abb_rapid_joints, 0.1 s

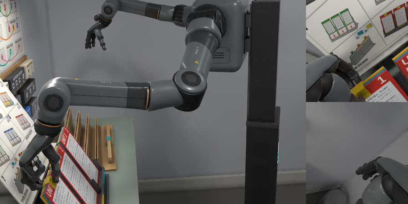R joints 58 61 -34 61 -127 71 -149, 723 -394 357, 0 0 -100, 91 -42 0, 96, tips 17 -13 122, 29 106 123, 6 107 125, -18 107 121. L joints -7 59 25 77 58 -80 -5, 376 705 203, -30 -11 -95, -88 -34 32, 23, tips 16 -32 122, 26 -72 124, 6 -72 125, -14 -43 56. Torso joints 767. Base. Camera -176 1572 689, 29 -92 -28, -96 -29 -4
T_ROB_R: MoveAbsJ [57.8,61.0,-34.3,61.3,-127.4,71.0,-148.7], vmax, fine, tool0;
T_ROB_R: g_MoveTo 96.0;
T_ROB_R: Set_thumb [16.9,-12.7,121.9];
T_ROB_R: Set_index [29.1,106.0,123.5];
T_ROB_R: Set_middle [5.6,107.0,124.6];
T_ROB_R: Set_ring [-18.0,106.8,121.1];
T_ROB_L: MoveAbsJ [-7.2,59.2,25.4,77.2,57.6,-79.6,-5.1], vmax, fine, tool0;
T_ROB_L: g_MoveTo 23.2;
T_ROB_L: Set_thumb [16.3,-32.1,122.5];
T_ROB_L: Set_index [25.8,-72.1,124.5];
T_ROB_L: Set_middle [5.6,-71.6,124.6];
T_ROB_L: Set_ring [-13.6,-43.0,56.2];
Set_torso [767.3];
Set_base [0.0,0.0,0.0];

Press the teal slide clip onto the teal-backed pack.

T_ROB_L: MoveAbsJ [-7.0,59.3,25.3,76.9,57.7,-79.6,-5.2], vmax, fine, tool0;
T_ROB_L: g_MoveTo 28.8;
T_ROB_L: Set_thumb [16.3,-24.5,123.5];
T_ROB_L: Set_index [25.8,-70.0,124.5];
T_ROB_L: Set_middle [5.6,-69.8,124.6];
T_ROB_L: Set_ring [-13.6,-40.3,63.0];
Set_base [-0.1,0.0,0.0];
